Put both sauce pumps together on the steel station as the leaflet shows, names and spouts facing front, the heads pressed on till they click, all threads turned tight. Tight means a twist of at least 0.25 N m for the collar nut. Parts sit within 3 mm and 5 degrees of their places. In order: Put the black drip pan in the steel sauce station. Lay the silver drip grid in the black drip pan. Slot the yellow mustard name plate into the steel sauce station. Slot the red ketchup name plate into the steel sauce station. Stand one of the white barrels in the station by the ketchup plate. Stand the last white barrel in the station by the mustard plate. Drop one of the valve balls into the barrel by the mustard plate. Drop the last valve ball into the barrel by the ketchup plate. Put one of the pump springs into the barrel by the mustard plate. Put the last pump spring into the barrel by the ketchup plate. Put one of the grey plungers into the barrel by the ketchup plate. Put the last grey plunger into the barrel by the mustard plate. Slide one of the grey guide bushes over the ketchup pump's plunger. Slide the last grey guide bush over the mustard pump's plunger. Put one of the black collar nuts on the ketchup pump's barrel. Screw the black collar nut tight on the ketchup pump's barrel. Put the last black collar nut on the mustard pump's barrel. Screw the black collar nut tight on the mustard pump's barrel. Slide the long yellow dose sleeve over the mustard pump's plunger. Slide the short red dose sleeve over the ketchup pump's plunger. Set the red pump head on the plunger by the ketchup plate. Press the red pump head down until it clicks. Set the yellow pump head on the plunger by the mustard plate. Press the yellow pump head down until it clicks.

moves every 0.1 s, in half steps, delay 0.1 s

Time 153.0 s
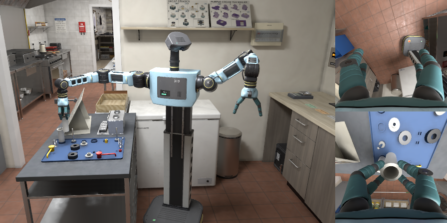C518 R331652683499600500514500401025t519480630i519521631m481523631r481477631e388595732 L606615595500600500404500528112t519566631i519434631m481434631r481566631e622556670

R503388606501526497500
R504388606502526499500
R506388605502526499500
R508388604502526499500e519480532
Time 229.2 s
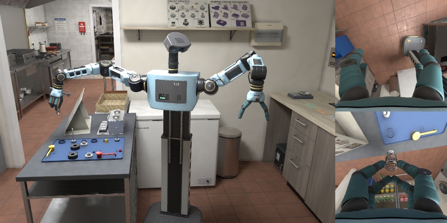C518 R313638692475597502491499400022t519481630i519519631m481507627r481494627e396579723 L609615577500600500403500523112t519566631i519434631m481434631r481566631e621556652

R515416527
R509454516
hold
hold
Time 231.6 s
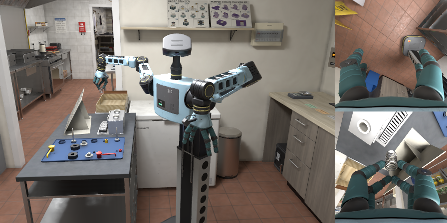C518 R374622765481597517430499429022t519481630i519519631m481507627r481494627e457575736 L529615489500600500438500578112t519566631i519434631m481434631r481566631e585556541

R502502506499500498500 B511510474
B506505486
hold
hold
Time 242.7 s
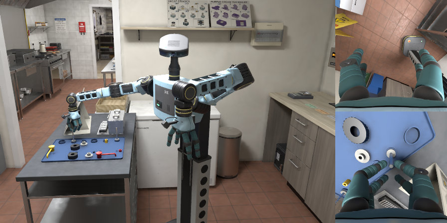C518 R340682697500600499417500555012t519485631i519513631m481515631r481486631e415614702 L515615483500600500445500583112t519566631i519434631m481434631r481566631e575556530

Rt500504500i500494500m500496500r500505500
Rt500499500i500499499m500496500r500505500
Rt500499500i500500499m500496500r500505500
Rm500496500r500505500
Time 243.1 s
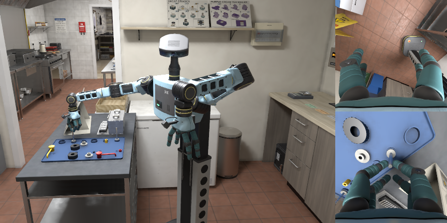C518 R340682697500600499417500555008t519486631i519511632m481511631r481492631e415614702 L515615483500600500445500583112t519566631i519434631m481434631r481566631e575556530

Rm500496501r500503500
Rm500496500
Rt500502499i500497499m500498499r500503498
Rt500506498i500491497m500492496r500510496
Rt500510496i500485493m500486493r500516492
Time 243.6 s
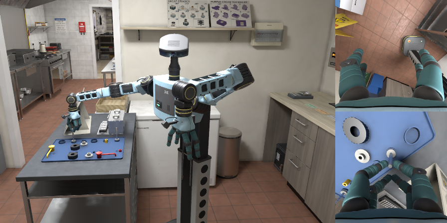C518 R340682697500600499417500555008t519487631i519511631m481508631r481494631e415614702 L515615483500600500445500583112t519566631i519434631m481434631r481566631e575556530

Rt500511496i500483492m500484492r500517491
hold
Ri500485493
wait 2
R508466506e504480518
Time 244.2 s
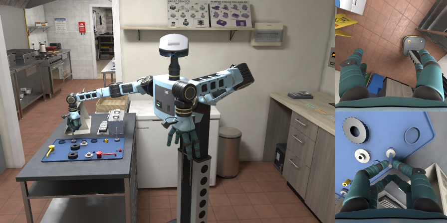C518 R340682697500600499417500555004t519488630i519509631m481507631r481496631e415614702 L515615483500600500445500583112t519566631i519434631m481434631r481566631e576556530

R516436518
R535418543
R556422570
R573432590
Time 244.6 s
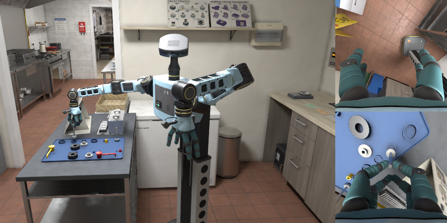C518 R342674700499600500417499555004t519488630i519509631m481507631r481496631e418610708 L515615483500600500445500583112t519566631i519434631m481434631r481566631e576556530

R581442602
R582448606
R583450608
R584450605
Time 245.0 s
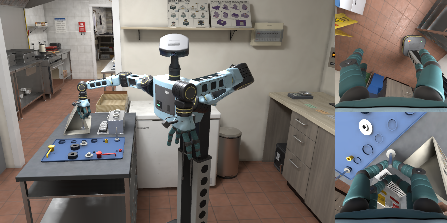C518 R354664717499600500417499555004t519488630i519509631m481507631r481496631e429598722 L515615483500600500445500583112t519566631i519434631m481434631r481566631e575556530

R585450607e574432541
R585452607e574440533
R585452609e569446526
R585452609
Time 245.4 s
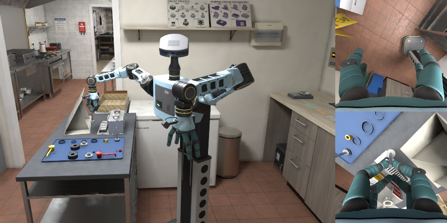C518 R367657733499600500417499555004t519488630i519509631m481507631r481496631e441586730 L515615483500600500444500583112t519566631i519434631m481434631r481566631e575556530

R585452609
R585454607499500498500
R585456607
R585462607
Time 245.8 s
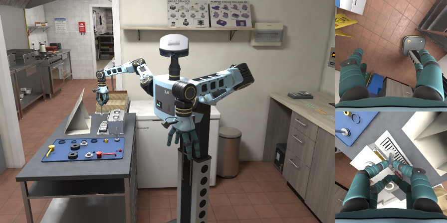C518 R381649751499600499417500555004t519488630i519509631m481507631r481496631e453578733 L515615483500600500445500583112t519566631i519434631m481434631r481566631e575556530

R585466609
R585470609499500498500
R583476608
R571494591
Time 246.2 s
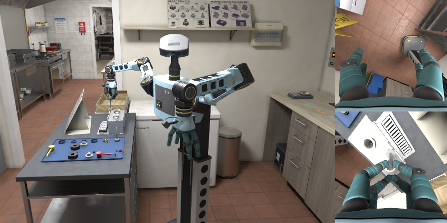C518 R395644769500600498416501555004t519488630i519509631m481507631r481496631e461576734 L515615483500600500445500583112t519566631i519434631m481434631r481566631e575556530

R554512569
R532516540
R516512518
R506504504
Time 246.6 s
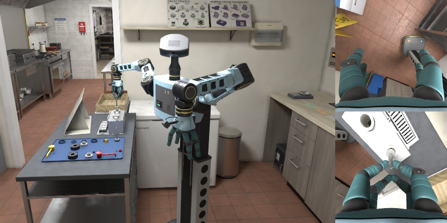C518 R403645780500600498416501555004t519488630i519509631m481507631r481496631e463578735 L515615483500600500444500583112t519566631i519434631m481434631r481566631e575556530

hold
hold
hold
hold
hold
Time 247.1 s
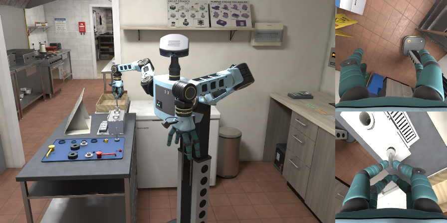C518 R403646780500600498416501555004t519488630i519509631m481507631r481496631e463578735 L515615483500600500445500583112t519566631i519434631m481434631r481566631e575556530

hold
R499498498
hold
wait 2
R501508497
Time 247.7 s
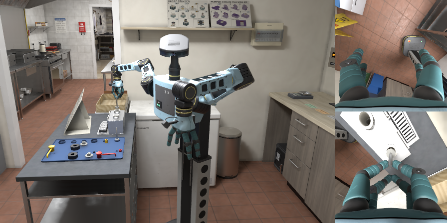C518 R403646780500600498416501555004t519488630i519509631m481507631r481496631e463578735 L515615483500600500445500583112t519566631i519434631m481434631r481566631e575556530

R499516496
R499520496
R499520498501500502500
R500520500
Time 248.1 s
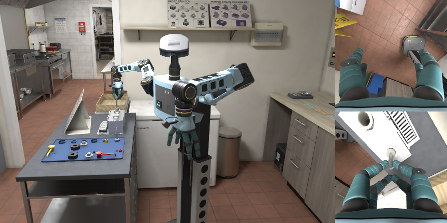C518 R403648780500600498416501555004t519488630i519509631m481507631r481496631e463579735 L515615483500600500445500583112t519566631i519434631m481434631r481566631e575556530

R502524499
R502538499
R502550499
R502550499
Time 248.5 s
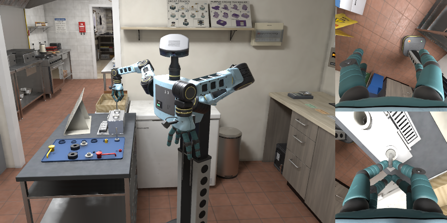C518 R402653780499600499416500555004t519488630i519509631m481507631r481496631e463581736 L515615483500600500445500583112t519566631i519434631m481434631r481566631e575556530

R500538500
R502522499
hold
R502502499
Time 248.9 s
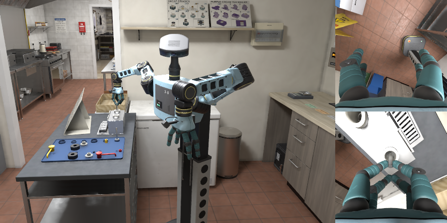C518 R402659780499600499417500555004t519488630i519509631m481507631r481496631e461583736 L515615483500600500445500583112t519566631i519434631m481434631r481566631e575556530

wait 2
Rt500507497i500488494m500488494r500512494
Rt500502499i500496498m500496498r500504498
Rt500499500i500501500m500501500r500499500
Rt500497500i500503500m500503500r500497500
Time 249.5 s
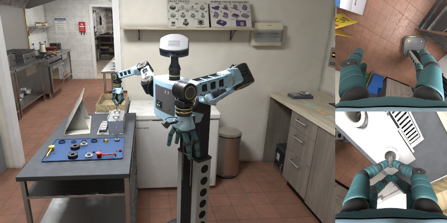C518 R402660780499600499416500555006t519488631i519510631m481508631r481496631e461583736 L515615483500600500445500583112t519566631i519434631m481434631r481566631e575556530

Rt500495500i500505500m500505500r500495500
Rt500491500i500509500m500510500r500487500
Rt500494500i500507500
Rt500499500
